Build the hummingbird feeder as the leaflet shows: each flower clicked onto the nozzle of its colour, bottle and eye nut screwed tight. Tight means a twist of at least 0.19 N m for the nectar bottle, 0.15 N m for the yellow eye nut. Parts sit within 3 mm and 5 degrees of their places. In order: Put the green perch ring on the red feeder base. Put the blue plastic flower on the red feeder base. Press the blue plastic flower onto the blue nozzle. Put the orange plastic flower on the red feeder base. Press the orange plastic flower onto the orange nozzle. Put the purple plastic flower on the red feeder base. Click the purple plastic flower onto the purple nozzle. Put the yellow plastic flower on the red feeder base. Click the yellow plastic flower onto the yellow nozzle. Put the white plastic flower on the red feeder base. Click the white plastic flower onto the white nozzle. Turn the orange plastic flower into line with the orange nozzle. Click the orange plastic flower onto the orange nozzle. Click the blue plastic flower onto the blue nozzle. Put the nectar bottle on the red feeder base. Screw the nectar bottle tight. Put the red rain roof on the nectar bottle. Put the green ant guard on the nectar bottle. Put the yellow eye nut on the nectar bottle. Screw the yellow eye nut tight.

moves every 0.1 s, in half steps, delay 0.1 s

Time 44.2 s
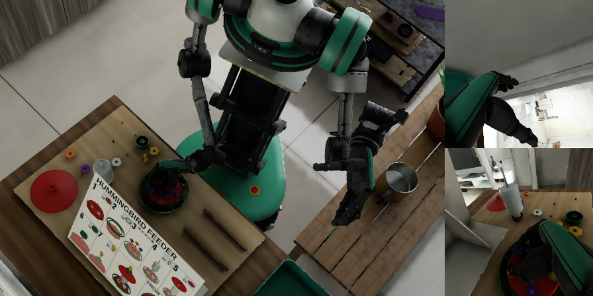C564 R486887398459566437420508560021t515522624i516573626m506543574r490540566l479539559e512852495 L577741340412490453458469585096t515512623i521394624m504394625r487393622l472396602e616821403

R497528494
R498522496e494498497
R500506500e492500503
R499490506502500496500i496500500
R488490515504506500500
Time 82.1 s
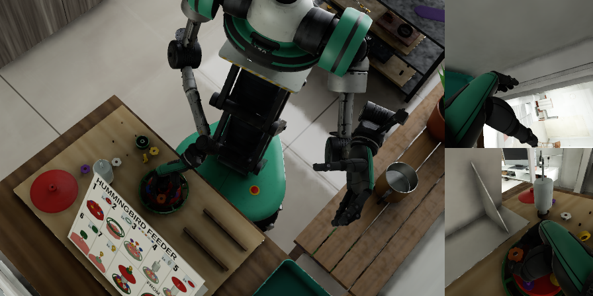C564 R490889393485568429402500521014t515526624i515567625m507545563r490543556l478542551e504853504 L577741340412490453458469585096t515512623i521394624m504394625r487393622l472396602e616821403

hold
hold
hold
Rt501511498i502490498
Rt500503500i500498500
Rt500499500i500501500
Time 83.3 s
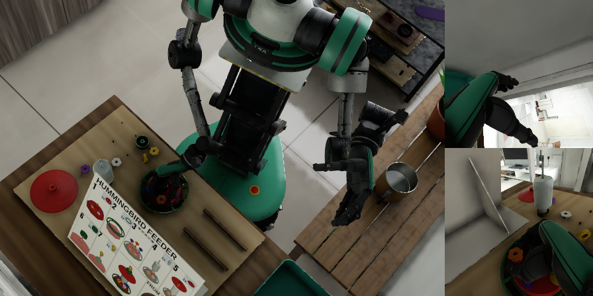C564 R490890393485568428402500521020t515523624i515570625m507545563r490543556l478542551e504853504 L577741340412490453458469585096t515512623i521394624m504394625r487393622l472396602e616821403

Rt500499500i500501500m500498507r500498506l500498505
R500498500i500501500m499499507r500499504l500499504
R500496500m499500506l501498504
R502492500500498500500m500500502r500498503l501499503
R504484500498496496500m500501502r500498503
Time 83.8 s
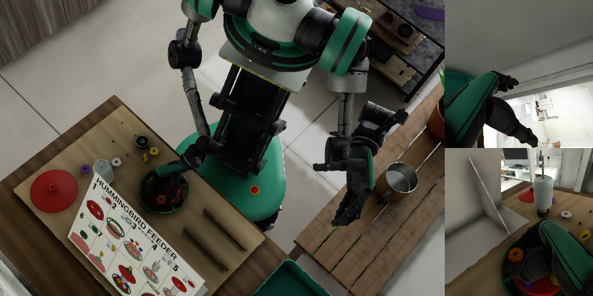C564 R490889393485568428402500521021t515522624i515572625m506543573r490541561l478539556e504853504 L577741340412490453458469585096t515512623i521394624m504394625r487393622l472396602e616821403

R508482501497492494500r500499503
R522484498495490491500l500500501
R530492497495490491500m500500501r500500502l500500501e493500509
R520504496497494494500r500501501l500500501
R506516497r500501501
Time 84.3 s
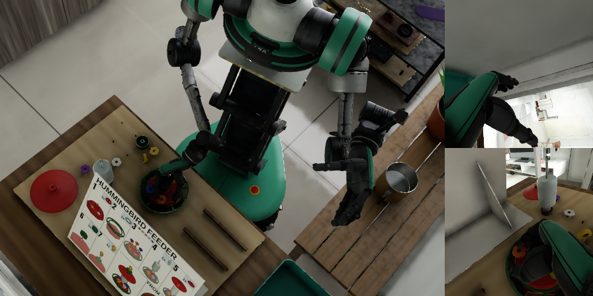C564 R495886392494566425401507514021t515522624i515572625m506543574r490539565l479538559e503853507 L577741340412490453458469585096t515512623i521394624m504394625r487393622l472396602e616821403

R501522494
R501528494500498500500
R503526494
R502518498
R502500502i497502501
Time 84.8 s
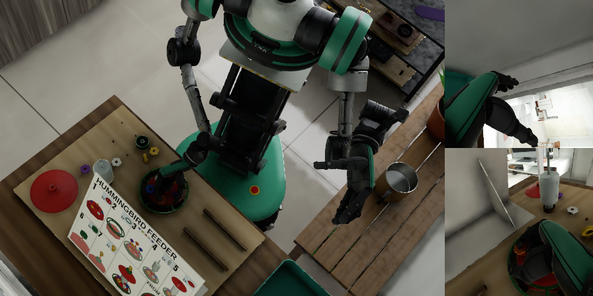C564 R495887391494565424401506513020t515522624i517571625m506543574r490540566l478539559e503853506 L578741341412490453458469586096t515512623i521394624m504394625r487393622l472396602e616821403

R497488508504502498500
R481492508504508502500i497502500
R469504507503512508500
R475516506501512510500i500500499
R488522503501510508500i501499500
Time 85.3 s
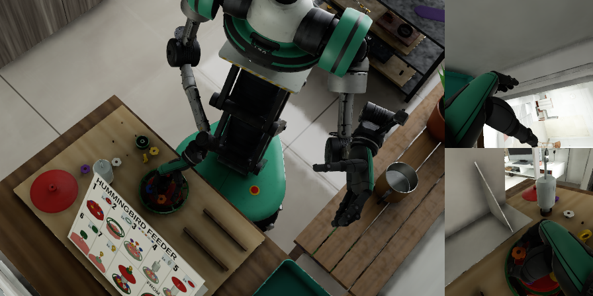C564 R491887393487567427402502519022t515522624i514573626m506543574r490540566l478539559e504853506 L577741340412490453458469585096t515512623i521394624m504394625r487393622l472396602e616821403

R496516500
hold
hold
hold
Rt500501500i500498500
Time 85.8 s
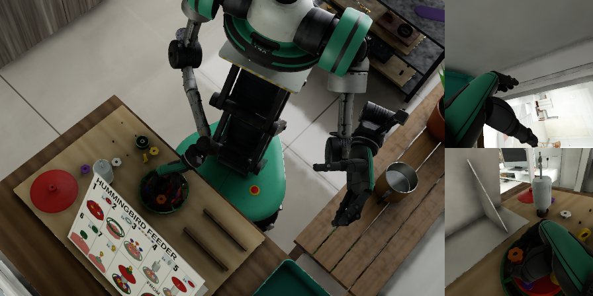C564 R490890393483566427402499522021t515522624i515573626m506543574r490540566l478539559e505853505 L577741340412490453458469585096t515512623i521394624m504394625r487393622l472396602e616821403

Rt500505500i500494500
hold
Rt500505500i500494500
Rt500501500i500498500
Rt501507498i501491498m500500499r500500499
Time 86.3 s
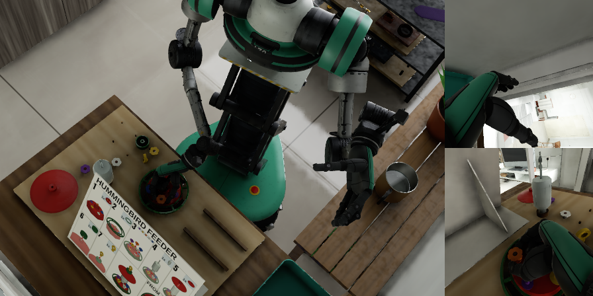C564 R490890393483567427402500522016t515525625i515568626m506543574r490540566l478539559e505853505 L577741340412490453458469585096t515512623i521394624m504394625r487393622l472396602e616821403

Rt501514496i502485495m500500497r500500497l501501498
Rt502518495i503482494
Rm500500497r500500497l501501497
R500496500t501518495m500500497r500500497
R502492502i502484495m500500497l500500498
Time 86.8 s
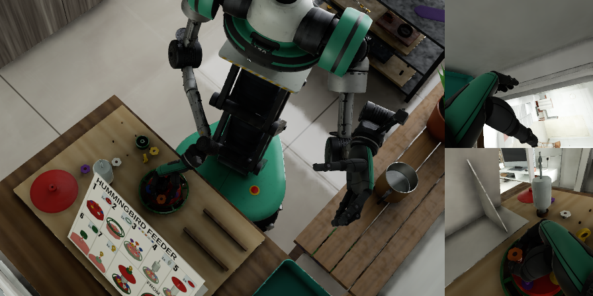C564 R490890393483567427402500522014t515525624i516566625m506544571r490540562l479540556e505853505 L577741340412490453458469585096t515512623i521394624m504394625r487393622l472396602e616821403

R502492502m500500497r500500497l500500498
R500496500
Rt502518495m500500497r500501497l500501498
hold
Rt502516496i502485496m500500498l500500498
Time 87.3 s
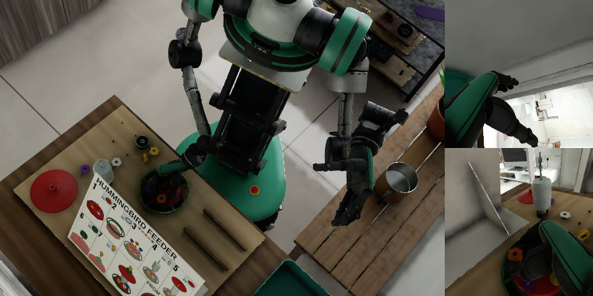C564 R490889393483567427402500522014t515526624i516566625m507544566r491541558l479540553e505853505 L577741340412490453458469585096t515512623i521394624m504394625r487393622l472396602e616821403

R500502500t501507499i501493499m500501500l500499500
R500504500t500499500i500501500m500500502r500499501l500499501
R500500502m500500502
R501494506t500498500i500501500
R502478520t500498500i500502500e490500517
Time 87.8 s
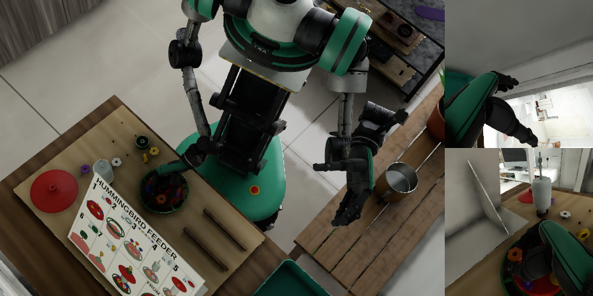C564 R490889393483566427402500522017t515524624i516568626m507544567r491540558l478539553e505854505 L577741340412490453458469585096t515512623i521394624m504394625r487393622l472396602e616821403

R504458537t500496500i500504500e485502531
R496448560500502502500t500495500i500506500m500500503r500500502l500500503e481502552
R482452583500504500500t500497500m500500505e477500572
R461460593500506500500i499503500m500500505r499501504l501500503e468494581
R441468589500508500500m500500504r499500504l501500503e462486581
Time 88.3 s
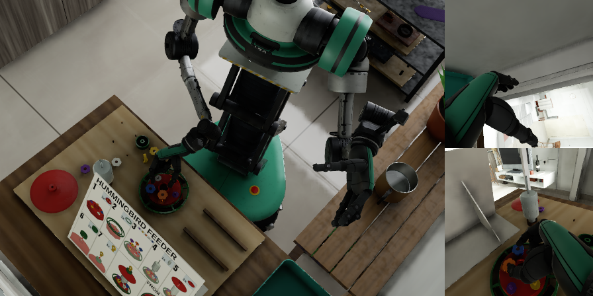C564 R488878408482567428403500524025t515519624i516574626m507544571r491540561l478539556e499853521 L577741340412490453458469585096t515512623i521394624m504394625r487393622l472396602e616821403

R422480575500508500500r500500504l501499502e457480572
R406492561500508500500r500500502l500500502e454474562
R397502548500508500500r500500502e455472550
R394506540500508500500e458470542
R394516532500508500500e463472528
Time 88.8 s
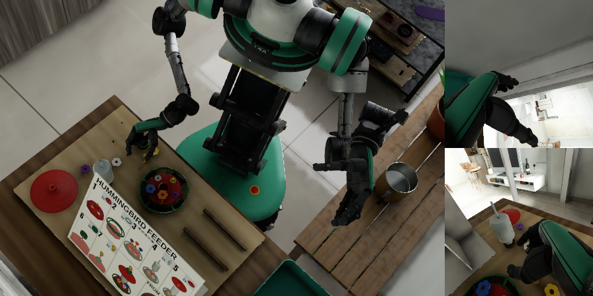C564 R465875425478566429405500530025t515519624i515575626m507544574r490540565l479539559e487847536 L577741340412490453458469585096t515512623i521394624m504394625r487393622l472396602e616821403

R394528520500508500500e468478515
R395540506500506500500e474486497
R398546496500506500500e477492484
R410546491
R427540491500504500500
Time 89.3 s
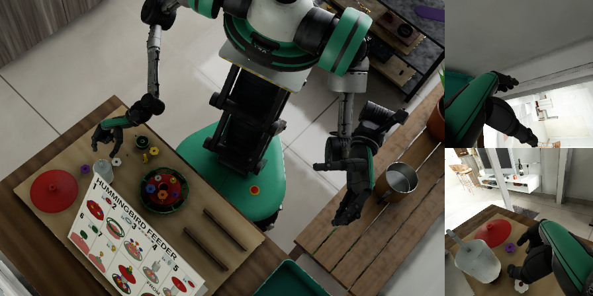C564 R438885427474566430406500535025t515519624i515575626m507544574r490540566l479539559e480843535 L577741340412490453458469585096t515512623i521394624m504394625r487393622l472396602e616821403

R454526493
hold
hold
R502498500
hold
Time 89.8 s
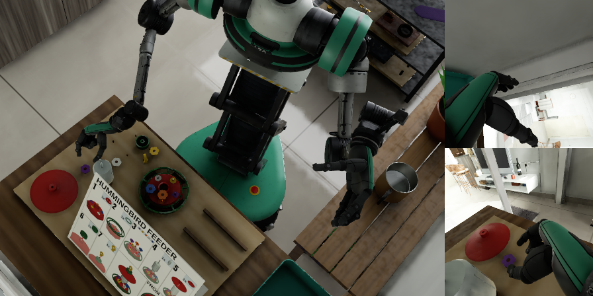C564 R430889426473566430407500536025t515519624i515575626m507544574r490540566l479539559e480843533 L577741340412490453458469585096t515512623i521394624m504394625r487393622l472396602e616821403

hold
hold
R500500498
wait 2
R495518487
R490538475
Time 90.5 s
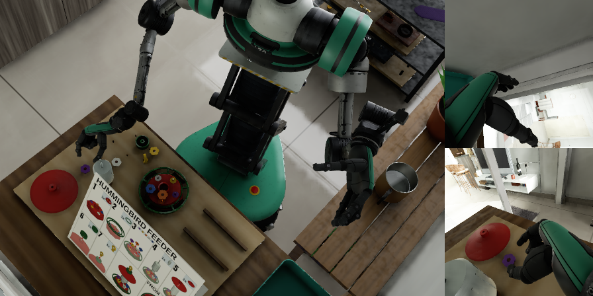C564 R430889426473566430407500536025t515519624i515575626m507544574r490540566l479539559e480843533 L577741340412490453458469585096t515512623i521394624m504394625r487393622l472396602e616821403

R491542471
R492534477
R495518487
R498506496
hold
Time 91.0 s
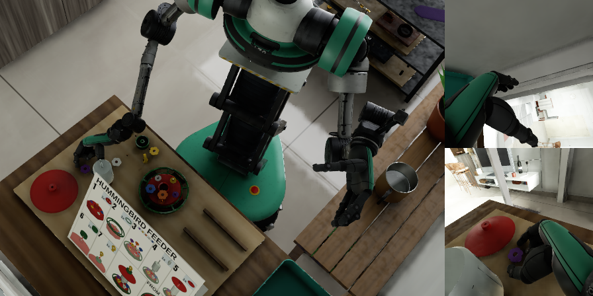C564 R428898420473566430407500536025t515519624i515575626m507544574r490540566l479539559e482846525 L577741340412490453458469585096t515512623i521394624m504394625r487393622l472396602e616821403

hold
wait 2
Rt500505500i500494500
hold
Rt500505500i500494500
Rt500504500i500494500
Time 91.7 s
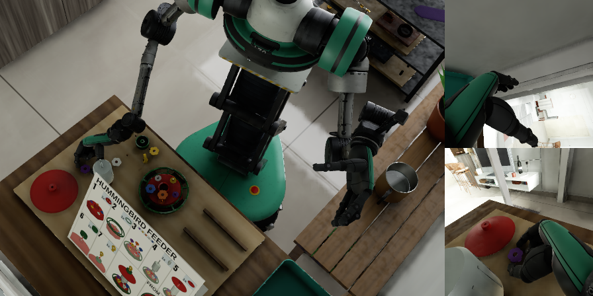C564 R428898420473566430407500536019t515523624i515570626m507544574r490540566l479539559e482846525 L577741340412490453458469585096t515512623i521394624m504394625r487393622l472396602e616821403

Rt500504500i500494500
Rt500501500i500497499
Rt501507498i501492497m500500499r500500499l500500499
Rt501514497i502486496m500500497r500500497l500500497
Rt502518495i503484495l501500497
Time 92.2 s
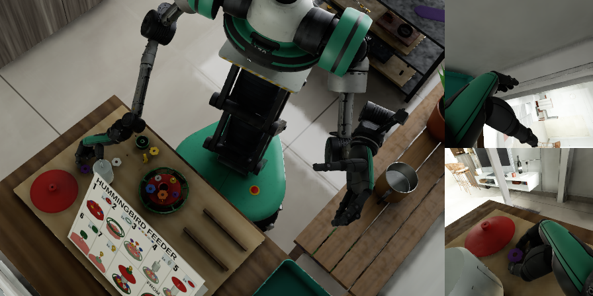C564 R427898420473566430407500536015t515524624i515566625m507544573r490540565l478539559e482846525 L577741340412490453458469585096t515512623i521394624m504394625r487393622l472396602e616821403

Rm500500497r500500497
R504484502t501518495i502484495m500500497r500500497l501501498e491494507
R509458507i502483495m500500497l501501498e486490519
R524436518m500500497r500500497l500500498e486486537
R547424531500498500500m500500497l500500498
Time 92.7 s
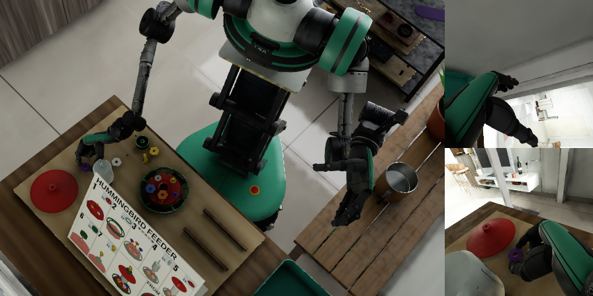C564 R429892421473566430407500537014t515526624i515566625m507544568r490540561l479540555e480844529 L577741340412490453458469585096t515512623i521394624m504394625r487393622l472396602e616821403

R567424535500494500500m500500497r500501497l500500498
R582432528500490500500
R591450511500486500500m500501497l500501498e505494533
R601470490500482500500e511504511
R607488476500480500500t502517495r499501499e518512498
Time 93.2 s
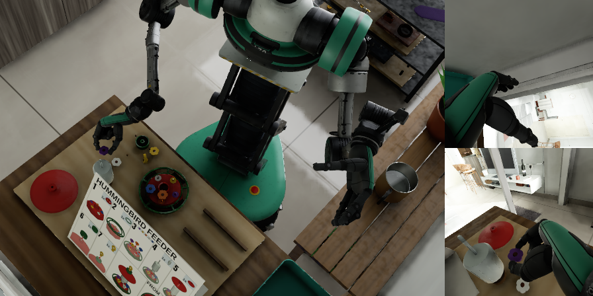C564 R449875427478567429404500529014t515526624i515566625m507545564r490541557l479541552e481842539 L577741340412490453458469585096t515512623i521394624m504394625r487393622l472396602e616821403

R607496470500478500500e523516490
R608500468500476500500e524518484
R608500468498476500500r500501499l500501499e524518482
R604502464498478500500e526520476
R601504458500476500500e527520469
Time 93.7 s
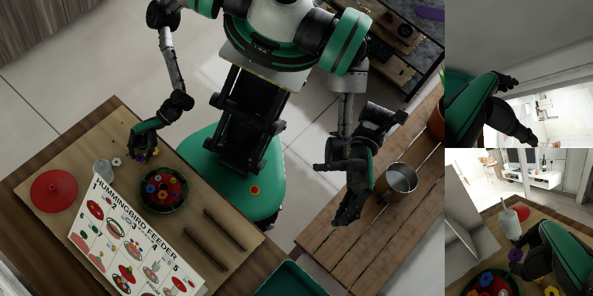C564 R478875419493566426400500509015t515526624i515566625m507545563r490542556l478542551e488847535 L577741340412490453458469585096t515512623i521394624m504394625r487393622l472396602e616821403

R592516447500476500500e526520458
R575530431500476500500e523518446
R555538427500478498500e520514442
R539536433500482498500e515510447
R523526454500488498500e510506463
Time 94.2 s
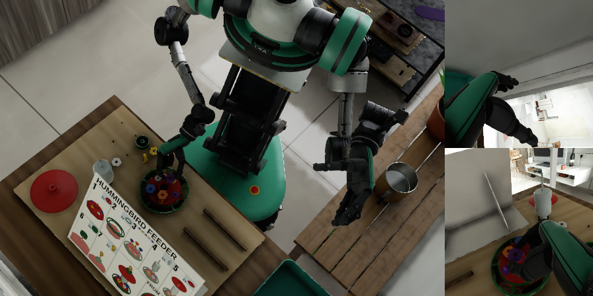C564 R498881403508567426401500489015t515526624i515566625m507545563r490542556l478542550e494852521 L577741340412490453458469585096t515512623i521394624m504394625r487393622l472396602e616821403

R508512479e504502482
hold
hold
hold
R500500500
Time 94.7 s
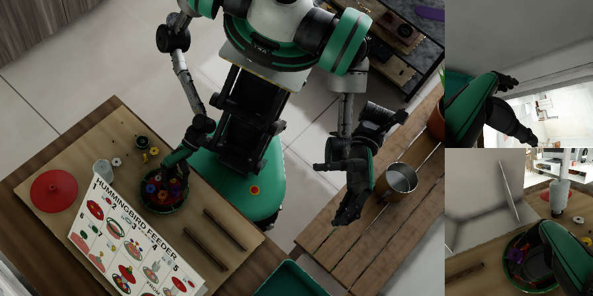C564 R501884399511567426401500486015t515526624i515566625m507545563r490542556l478542550e494852519 L577741340412490453458469585096t515512623i521394624m504394625r487393622l472396602e616821403

hold
R500512498
R500522498502500500500
R500526500
R500520500
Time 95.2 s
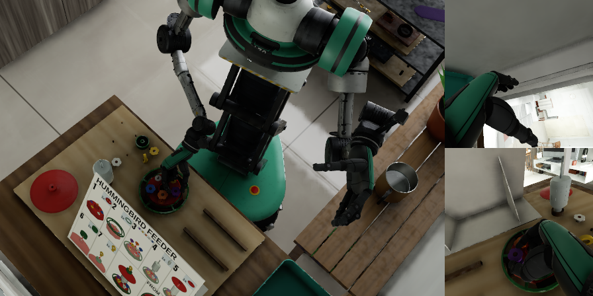C564 R501887398511567427401500486015t515526624i515566625m507545563r490542556l478542550e495852519 L577741340412490453458469585096t515512623i521394624m504394625r487393622l472396602e616821403

R500512502
hold
hold
R500500500
hold
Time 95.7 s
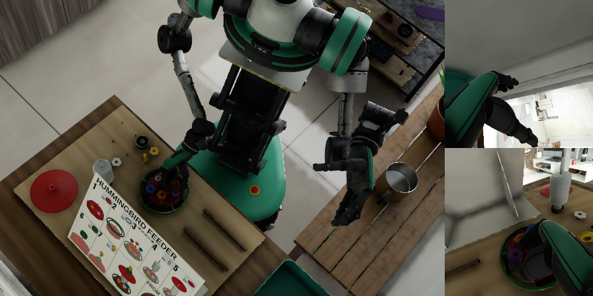C564 R501889399511567427401500486014t515526624i515566625m507545563r490542556l478542550e496852519 L577741340412490453458469585096t515512623i521394624m504394625r487393622l472396602e616821403

hold
Rt501513497i502487497
Rt500504499i500496499
Rt500499500i500501500
Rt500499500i500501500
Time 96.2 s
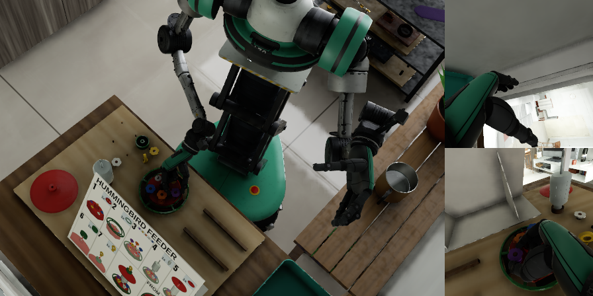C564 R501889399511567427401500486016t515525624i515567625m507545563r490542556l478542550e496852519 L577741340412490453458469585096t515512623i521394624m504394625r487393622l472396602e616821403

Rt500498500i500501500
Rt500498500i500502500
Rt500497500i500503500
Rt500498500m500500501
Rt500499500i500502500m500499503r500499502l500499501
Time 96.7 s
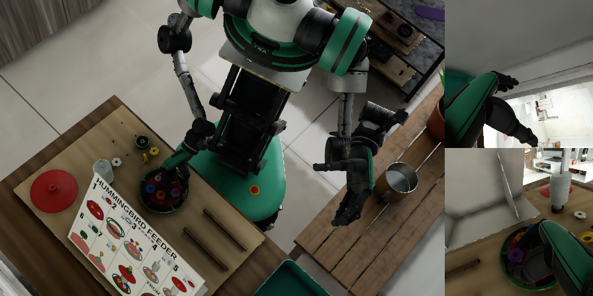C564 R501889399511567427401500486021t515521624i515571626m507545563r490542556l478542550e496852519 L577741340412490453458469585096t515512623i521394624m504394625r487393622l472396602e616821403

Rm500499505r500498503
R500498500m500499506r500499506l501498505
R500496500m500500505
R500494500m499500505r500499503l500499503
R502488500500496496500m499500504r500499503l500500502
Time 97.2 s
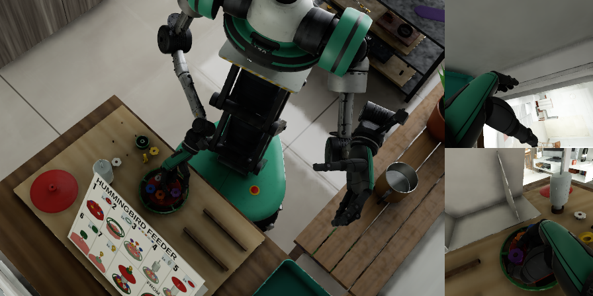C564 R501889399511567427401500486021t515521624i515572626m507544571r490541562l478540555e496852519 L577741340412490453458469585096t515512623i521394624m504394625r487393622l472396602e616821403

R508482501501494494500r500499503
R521482506499492492500m500500502l501500502
R531490509499490490500r500500502
R524504504l500500502e493498505
R510514499
